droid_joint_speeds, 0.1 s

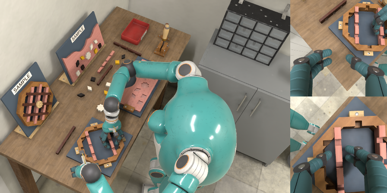R joints 68 34 -55 113 77 -87 60, 350 24 41, -9 32 -94, 91 41 5, 29, tips 0 -23 146, 12 22 147, -12 22 147. L joints 47 65 -22 116 -93 82 -105, 454 204 122, 22 -44 -87, -91 -42 -1, 30, tips 0 25 146, 12 -23 146, -12 -23 146. Torso joints 476. Base. Camera 311 788 1462, -6 -60 -80, -99 -7 12

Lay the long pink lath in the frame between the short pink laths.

[0.09, 0.01, 0.08, 0.04, 0.11, -0.08, 0.06, 0.77, 0.000, 0.000, 0.000, 0.000, 0.000, 0.000, 0.000, 0.000, 0.000, 0.00, 0.00, 0.00, 0.00, 0.00, 0.00, 0.00, 0.76, 0.000, 0.000, 0.000, 0.000, 0.000, 0.000, 0.000, 0.000, 0.000, 0.000, 0.000, 0.000, 0.00]
